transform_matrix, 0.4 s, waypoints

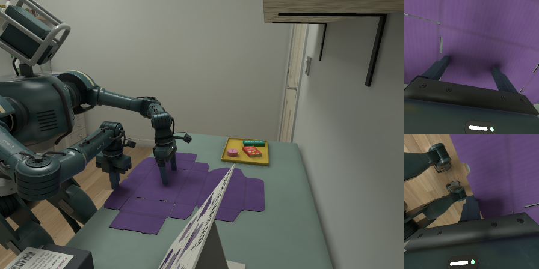R 332 -39 5, -5 3 -100, 99 -13 -6, 0. L 500 67 16, 12 0 -99, 0 -100 0, 99. Base. Camera 789 -811 523, -18 92 -35, 98 19 2
right matrix: 0.136 0.989 -0.053 0.332 0.990 -0.134 0.032 -0.039 0.024 -0.057 -0.998 0.005; gripper: 0.000
left matrix: 0.992 0.000 0.125 0.500 0.000 -1.000 0.000 0.067 0.125 0.000 -0.992 0.016; gripper: 0.099
base: 0.000 0.000 0.000

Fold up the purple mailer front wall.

right matrix: 0.065 0.998 -0.008 0.338 0.966 -0.061 0.250 -0.042 0.249 -0.024 -0.968 0.009; gripper: 0.001
left matrix: 0.993 -0.001 0.115 0.500 -0.002 -1.000 0.008 0.067 0.115 -0.008 -0.993 0.000; gripper: 0.100
